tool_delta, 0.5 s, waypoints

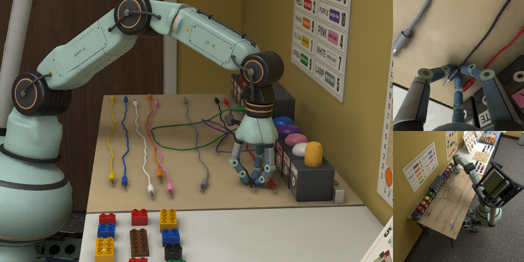R 136 537 1388, -4 100 0, 98 4 18, 16, tips 0 -18 147, 11 7 147, -15 8 147. Base. Camera 1292, 0 29 96, 100 -1 0

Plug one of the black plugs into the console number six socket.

R500499504501500500510t500532479i466479469m531479476
